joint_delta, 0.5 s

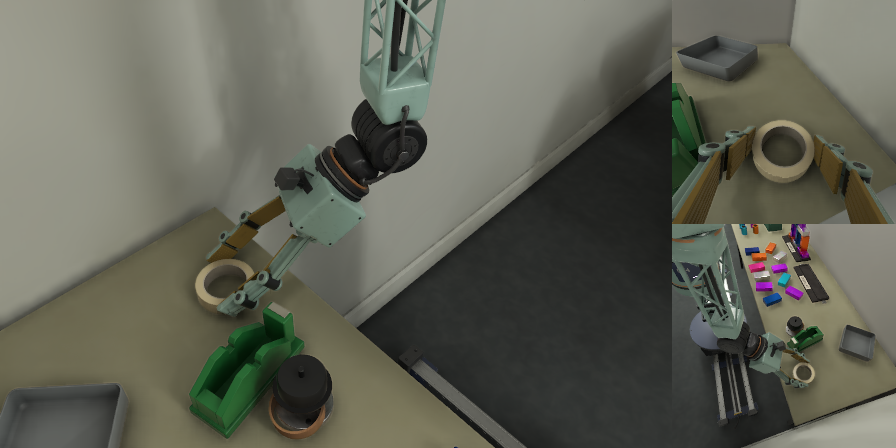R joints -15 63 115 129 48 2, 781 401 31, 33 68 -66, 90 -43 0, 92. Torso joints 242. Camera 241 676 742, 51 -48 -71, -69 -73 0

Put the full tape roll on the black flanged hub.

R488424565505492511497
